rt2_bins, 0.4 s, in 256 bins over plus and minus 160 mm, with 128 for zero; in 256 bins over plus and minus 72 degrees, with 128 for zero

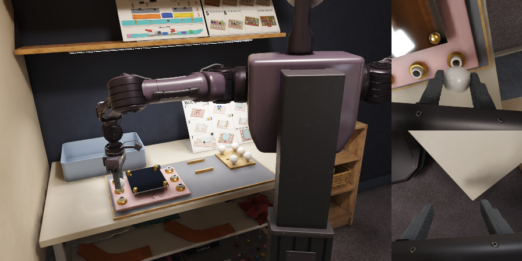R 462 -218 921, 0 0 -100, 99 -14 0, 69. L 102 622 892, 0 0 -100, -99 -14 0, 38. Base. Camera -868 169 1459, 93 14 -34, 14 -99 -4

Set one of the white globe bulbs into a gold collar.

0 128 128 128 128 128 128 95 128 127 128 128 128 128 173 128 128 128
